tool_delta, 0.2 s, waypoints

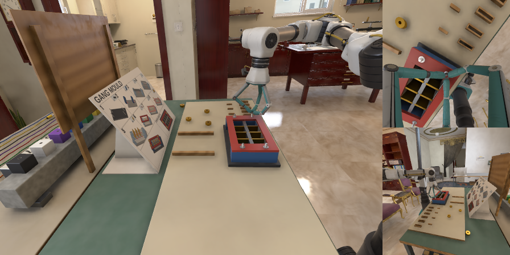R 228 349 706, -5 100 1, 100 5 -8, 9, tips 0 -9 167, 10 6 168, -10 6 168. Base. Camera 417, -3 47 88, 100 6 0

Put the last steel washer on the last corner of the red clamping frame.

R500499508500500500491t500508495i488493492m513495493 B500500500
